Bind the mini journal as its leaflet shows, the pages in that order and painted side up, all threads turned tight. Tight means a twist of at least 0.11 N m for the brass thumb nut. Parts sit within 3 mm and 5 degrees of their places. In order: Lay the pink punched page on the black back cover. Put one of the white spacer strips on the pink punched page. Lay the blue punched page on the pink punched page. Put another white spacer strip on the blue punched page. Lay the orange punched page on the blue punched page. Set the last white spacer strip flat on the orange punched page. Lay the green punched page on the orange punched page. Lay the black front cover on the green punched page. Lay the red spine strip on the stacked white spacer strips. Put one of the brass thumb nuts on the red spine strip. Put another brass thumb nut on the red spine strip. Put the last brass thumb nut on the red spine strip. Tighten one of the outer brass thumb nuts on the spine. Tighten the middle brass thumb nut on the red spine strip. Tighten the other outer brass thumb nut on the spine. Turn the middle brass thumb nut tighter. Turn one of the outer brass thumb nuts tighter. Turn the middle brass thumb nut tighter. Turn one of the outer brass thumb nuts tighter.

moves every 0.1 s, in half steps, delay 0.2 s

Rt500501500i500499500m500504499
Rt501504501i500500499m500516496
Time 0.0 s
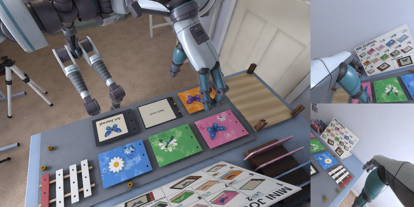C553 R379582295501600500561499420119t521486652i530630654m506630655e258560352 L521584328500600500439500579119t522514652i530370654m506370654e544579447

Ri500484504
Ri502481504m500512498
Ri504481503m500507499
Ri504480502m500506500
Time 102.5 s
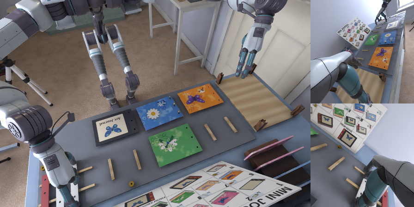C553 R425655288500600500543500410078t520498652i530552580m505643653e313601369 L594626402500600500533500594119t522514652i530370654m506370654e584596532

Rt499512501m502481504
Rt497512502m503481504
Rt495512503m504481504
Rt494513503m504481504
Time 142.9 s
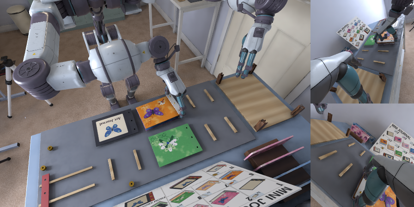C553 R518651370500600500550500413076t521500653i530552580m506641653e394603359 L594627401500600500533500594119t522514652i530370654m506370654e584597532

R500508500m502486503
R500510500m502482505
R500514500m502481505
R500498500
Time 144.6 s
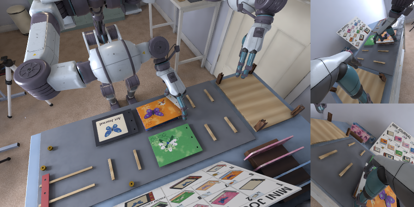C553 R518652370500600500550500413087t516497654i530552580m509657648e394604359 L594627401500600500533500594119t522514652i530370654m506370654e584597532

Rt502509504m498498501
hold
hold
Rt500503501
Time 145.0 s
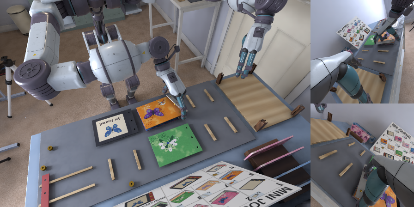C553 R518652370500600500550500413095t516486651i530552580m506651651e394604359 L594627401500600500533500594119t522514652i530370654m506370654e584597532

hold
R500490500
R500474500
R499460487
R498454463500502500500e492470494
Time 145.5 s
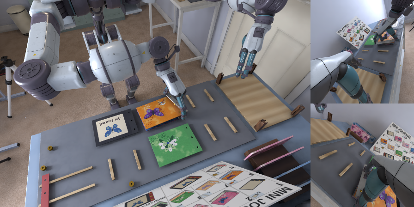C553 R518652370500600500550500413090t517491653i530552580m506651651e394604359 L594627401500600500533500594119t522514652i530370654m506370654e584597532

R499464432500504500500e483472493
R499482408500504500500e482486495
R497496392500506500500e481496497
R496500387500506500500e485500497
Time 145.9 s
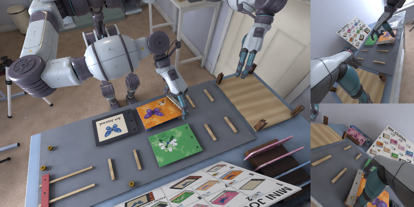C553 R518643363500600500549500413090t517491653i530552580m506651651e392599358 L594626401500600500533500594119t522514652i530370654m506370654e584597532

R498502388498506499500e489496498
R498502391498506499500e494496498
R498510405e496502499
R498530427498504499500e499514502
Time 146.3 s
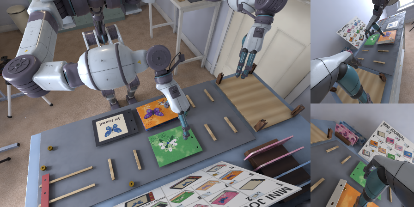C553 R517643340499600501545501411090t517491653i530552580m506651651e389598357 L594627401500600500533500594119t522514652i530370654m506370654e584597532

R498542456e499520502
R501538481
R499528497
hold
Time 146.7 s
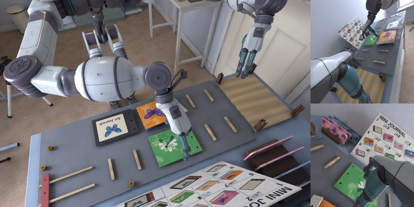C553 R517647324499600501543501410090t517491653i530552580m506651651e390599357 L594627401500600500533500594119t522514652i530370654m506370654e584597532

hold
hold
R498508499
R497516498
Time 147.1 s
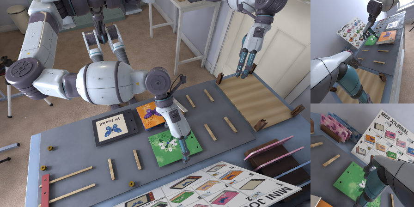C553 R517651324500600500543500410090t517491653i530552580m506651651e389601357 L594627401500600500533500594119t522514652i530370654m506370654e584597532

R497520498
R499516497501502498500
R500514500
R500514500500500500500
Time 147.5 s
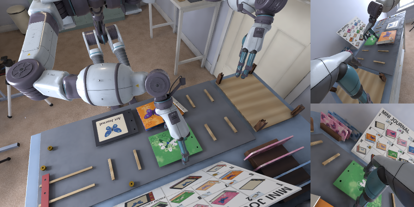C553 R516653323500600500543500410090t517491653i530552580m506651651e389603358 L594627401500600500533500594119t522514652i530370654m506370654e584597532

hold
R500506500
hold
hold
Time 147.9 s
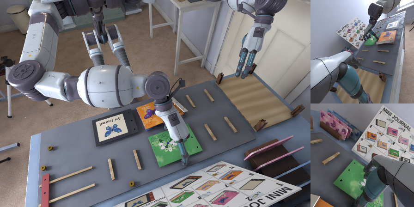C553 R516655323500600500542500409090t516491653i530552580m506651651e389604358 L594626401500600500533500594119t522514652i530370654m506370654e584597532

Rm500488503
Rt502503499
Rm500487503
Rm500484504
Rt501504500m499481504
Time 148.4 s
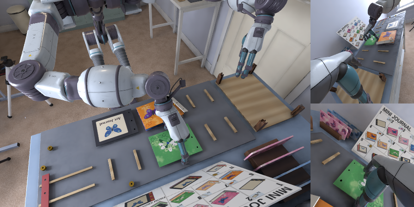C553 R516655323500600500542500409088t516491653i530552580m506646652e389604358 L594627401500600500533500594119t522514652i530370654m506370654e584597532

Rt502507501m499481504
Rt502509501m499481504
hold
Rm500483503
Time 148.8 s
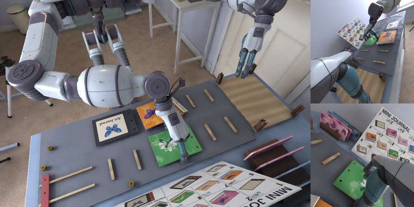C553 R516655323500600499543499410081t518493652i530552580m505639653e389604358 L594626401500600500533500594119t522514652i530370654m506370654e584597532

Rm501483503
Rm502482503
hold
R500508500m502482503
R500496500m502482503
R500480500e501484498
R501454503e499470497
R495436511e498468496
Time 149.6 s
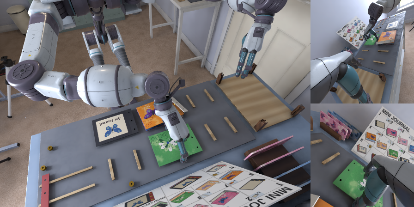C553 R516655323500600499543499410080t521495652i530552580m507639654e389604358 L594627401500600500533500594119t522514652i530370654m506370654e584597532

R478446541500498500500e476476493
R459472569e457488493
R450490587500496500500e447498493
R447496590e450502496
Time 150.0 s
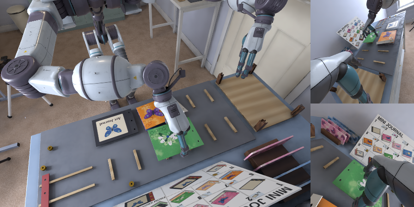C553 R515644327500600500543500410080t521495652i530552580m507639654e387599357 L594627401500600500533500594119t522514652i530370654m506370654e584597532

R448502593502496501500e455502496
R450502589
R454504580503496502500
R463504567
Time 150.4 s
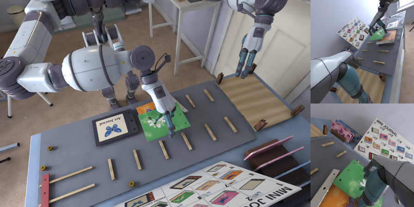C553 R504643345501600499545498411080t521495652i530552580m507639654e376599356 L594627401500600500533500594119t522514652i530370654m506370654e584597532

R477510542
R491516521e496502499
R498514506
R499506502
